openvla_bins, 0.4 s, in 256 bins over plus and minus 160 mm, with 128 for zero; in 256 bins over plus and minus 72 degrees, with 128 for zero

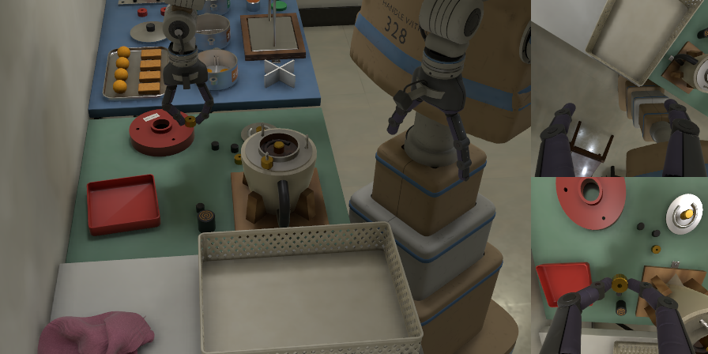R -164 -127 1596, 1 76 65, 99 -10 10, 19, tips 0 -18 146, 0 18 146. L 256 -45 1162, 0 76 65, -63 -50 59, 126, tips 0 75 146, 0 -74 147. Base. Camera 1103, 0 -76 -65

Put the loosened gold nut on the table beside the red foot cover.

70 153 174 128 159 155 8 128 128 128 128 128 128 128 128 128 128 128 128 255 128 128 128 128 128 128 128 128 128
